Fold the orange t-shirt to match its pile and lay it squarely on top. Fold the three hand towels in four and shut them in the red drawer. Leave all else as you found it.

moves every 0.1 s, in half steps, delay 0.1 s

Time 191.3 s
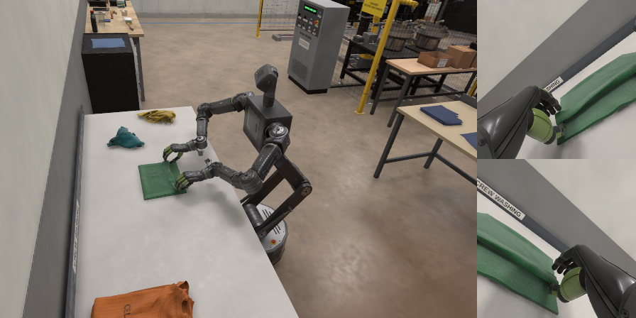C535 R419787641442579479426438473026t514527624i521567625m504567625r487568621l472570609e464748734 L443787584443579479574561527026t515474624i521433625m504432625r488432622l472430609e532737542

R540498515 L541500515
R539498514t500498500i500502500m500502500r500502500l500502500 L539498514t500502500i500498500m500498500r500498500l500498500
R533496511 L534496513
R526492508502500495500t500498500i500502500m500502500r500502500l500502500 L526492508500500496500t500502500i500498500r500498500l500498500e502492495
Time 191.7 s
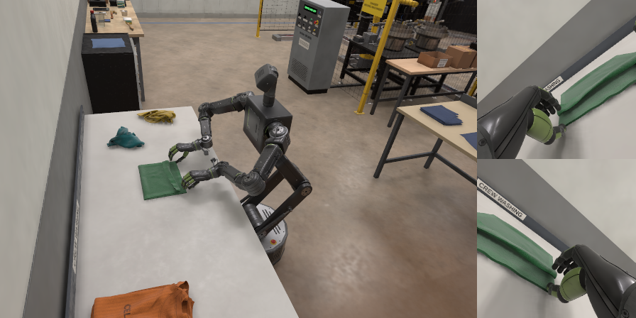C535 R427787644442579478426438473029t515525624i521569625m504569625r487569622l472571609e465749737 L452787587443579479574561527029t515475624i521431625m504431625r488431622l472429609e535738541

R516488506504500485500 L515490504504500485500
R508482503508500479500t500498500i500502500m500502500r500502500l500502500 L507482501506500480500t500502500i500498500m500498500r500498500l500498500
R505476502508500479500i500501500m500501500e484468498 L505474502508500479500
R504468500507500477500t500498500i500501500m500501500r500502500l500502500 L505468502507500477500t500502500r500498500l500498500
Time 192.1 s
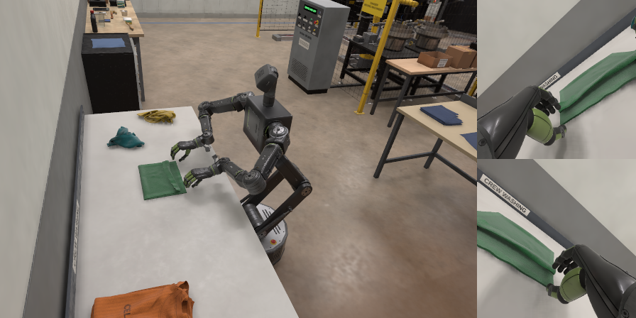C535 R430784645451586482420448471032t515523624i521571625m504571625r487571622l472573609e465747738 L455784588451585482580552529033t514477624i521429625m504429625r488429622l472427609e535735540

R504464500507500477500i500501500m500501500r500501500 L503462503507500477500
R504456500507500477500t500498500i500502500m500502500r500501500l500502500 L503458501507500477500t501502500i500498500m500498500r500498500
R503452503507500477500r500501500 L503454501507500477500l500499500
R503448501508500479500t500498500i500502500m500502500r500502500l501502500 L503448501506500480500t500502500l500498500e494452496
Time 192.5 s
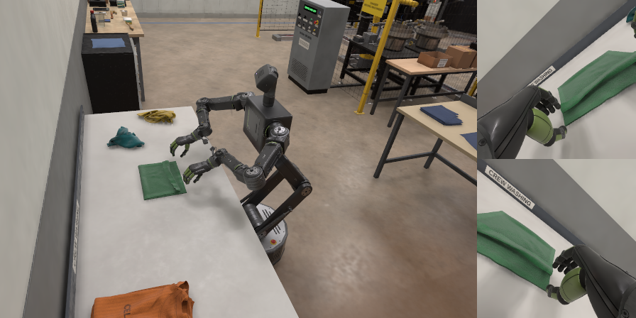C535 R431777646466593487412464468036t515522624i521573625m504573625r487573622l472575609e461740737 L456777588467593488588536532036t515479624i521428625m504427625r488427622l472425609e535727538

R500444500508500479500i500501500 L501442502506500480500e491450500
R500446500506500480500t500498500i500501500l500501500 L500446500506500480500i500499500m500499500r500499500e492454501
R500456500506500484500 L501456502506500484500
R502470499502500490500 L501470502504500489500
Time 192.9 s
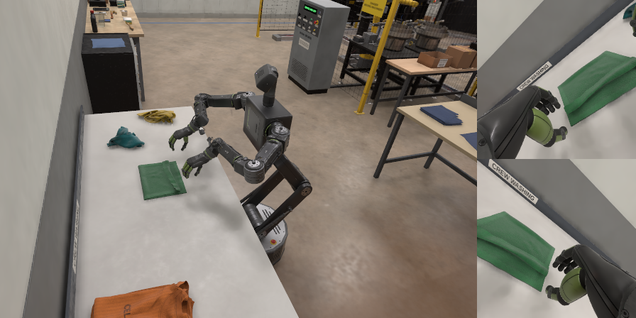C535 R431766646481598493408479467039t515520624i521574625m504574626r487575622l473577609e458731735 L456766588481598493592521534039t515480624i521426625m504426625r488426622l472423609e534718538

hold
hold
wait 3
L502498499
hold
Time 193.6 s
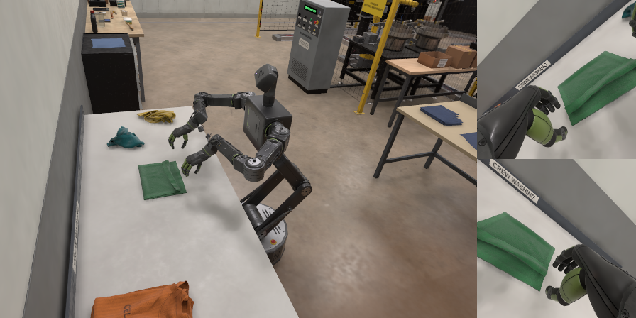C535 R431764646484598493407482467040t515519624i521574625m504574626r487575622l472577609e457729734 L456764588484599494593517534039t515480624i521426625m504426625r488425622l472423609e533715538

hold
hold
R495498493503496497500t500499500i500501500m500502500r500502500l500501500 L490500502500504496500t500502500i500499500m500499500r500498500l500498500
R486498484505492491500t500496500i500504500m500504500r500504500l500504500 L476500506500508491500t500504500i500496500m500496500r500496500l500496500
R477500477508488488500 L463500510501512487500
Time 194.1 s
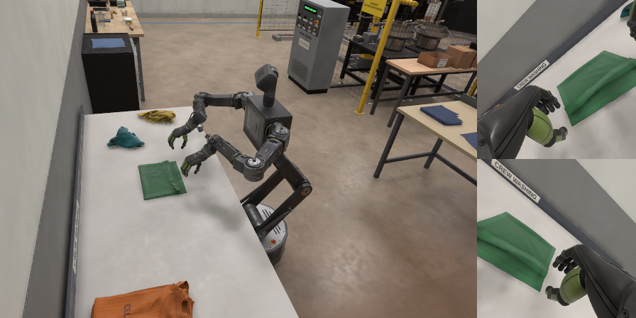C535 R431764645485599495408484464041t515519624i521575625m504575626r487576622l472577609e457729734 L455764589486599494594515532041t515481624i521425625m504425625r488424622l472422609e533715538

R471502473509484485500t501495500i500505500m500505500r500505500l500505500 L457502510504516483500t500505500i500495500m500495500r500495500l500495500
R470502472508482483500e489484465 L457504510503516481500
R473504473508482483500t500495500i500505500m500505500r500505500l500505500e489482465 L457504510503516481500t500505500i500495500m500495500r500495500l500495500
R473508475510482483500t500496500e491488465 L458506510503518481500
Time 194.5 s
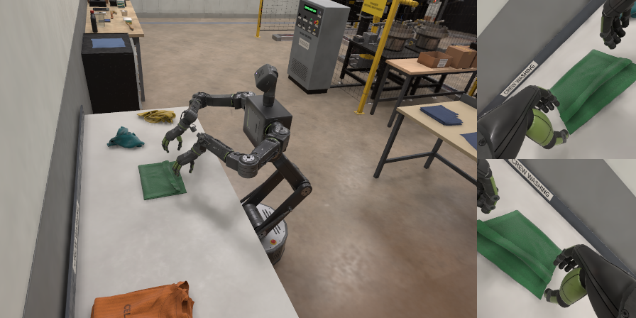C535 R425765639498600501412498453052t515514624i521580625m504581626r487581622l472583610e455727728 L446765591499600497598502522051t515486624i522420625m503420625r488419622l472417610e526713542

R474512476510482483500t500495500i500505500m500504500r500504500l501504500 L462510508503518481500t500505500i499495500m501495500r500495500l500496500
R475512478508484483500m500503500r500503500 L466512506504516483500
R479514481509484485500t500495500i500505500m500505500r500505500l500503499 L469514503503516481500t500505500i500496500m500496500r500496500l500497500
R479516483509482485500l500503499 L470514500503518481500i500497500m500497500r500497500l501497499
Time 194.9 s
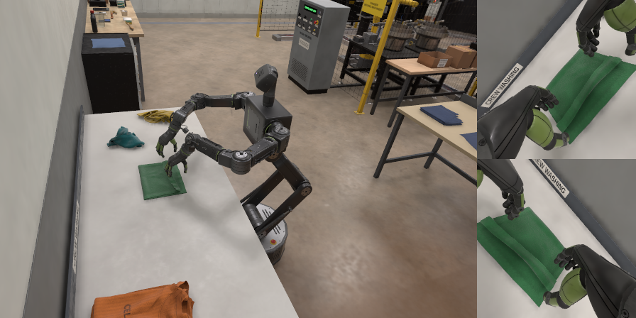C535 R419768634510599509419513443062t515509624i521585625m504585626r487586622l473588609e454725720 L438768592513599499599487509062t514491624i521415625m504414625r488414622l472412609e518713548

R480518485509484485500t500496500i500503500m500503500r500503500 L473516499504516483500t501504500i500497500m500497500r500497500
R481520487508488488500t500498500r500502500l500502500 L477520497501512488500i500498500m500498500l500498499
R484524488503492492500m500501500l500501500 L479524496501508493500
R483532492501498497500 L481532495e479514522
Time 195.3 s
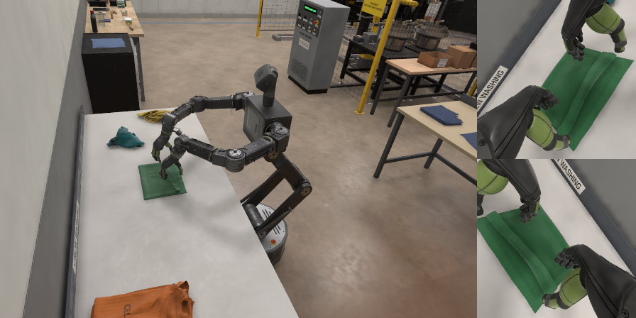C535 R415773631519597517428525436069t515505624i521589626m504589626r487590622l472591608e453725710 L432773591525597499597475498069t515495624i521411625m504411625r488411622l473411609e512715554

R485538496 L485540496
R488542499 L490542498498500501500
R497544499 L497542499
R509536505 L510534502
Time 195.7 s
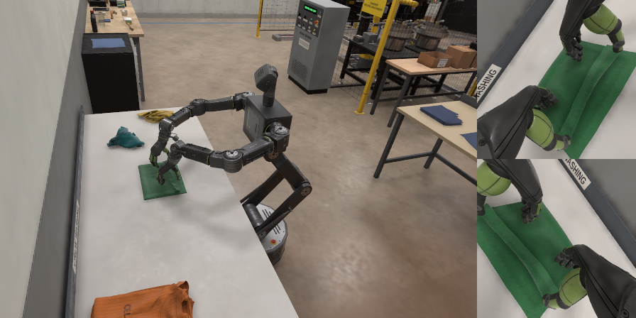C535 R412782629520597517428526435070t515504624i521589626m504589626r487590622l472591608e454728706 L429782590526597499596474497070t515496624i521411625m504411625r488411622l473412610e509719557

R521526508 L522526506
R532512512 L531514510
R539502514 L537502514
R542498516 L541498515
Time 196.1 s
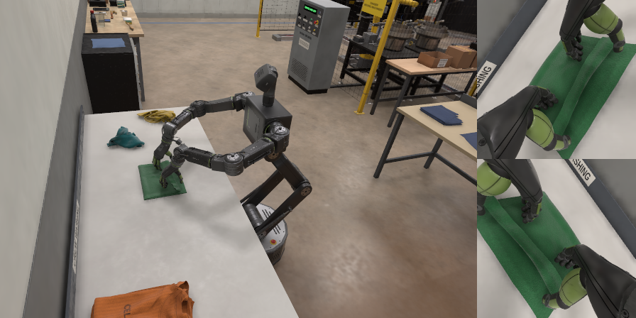C535 R416787631519597517428526435070t515504624i521589625m504589626r487590622l472591608e455732709 L433787592526597499597474497070t515496624i521411625m504411625r488411622l473412610e511722556

R547498517 L546498515e519490479
R547498517e501498528 L546498515e513492481
R547498517 L546496515
R546496515 L544496516
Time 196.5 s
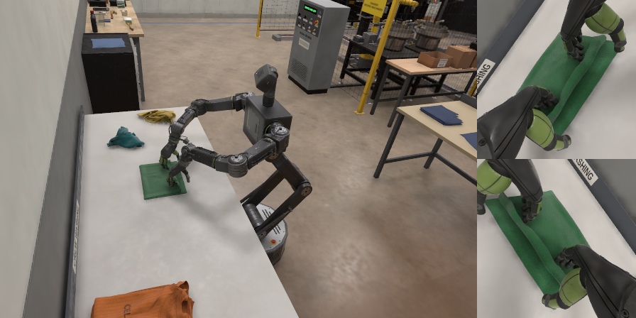C535 R426787635519597517428525435070t515504624i521589625m504589626r487590622l472591608e455733716 L442786595525597499597475497070t515496624i521411625m504411625r488411622l473412610e515721551

R548500516 L547500517
R547498517 L546498515
R546496515 L544498516
R539496514 L539496514
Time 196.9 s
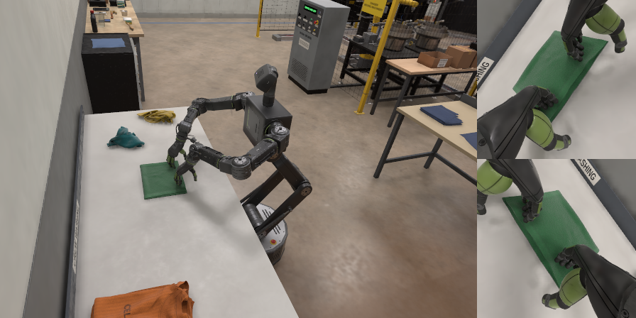C535 R436787638519597517428525436070t515504624i521589625m504589626r487590622l472591608e456734722 L452786598525597499597475497070t515496624i521411625m504411625r488411622l473412610e519721548

R532492512 L531492510
R526480510 L526480508
R523464507 L524464509
R518454505 L518456505e506472493
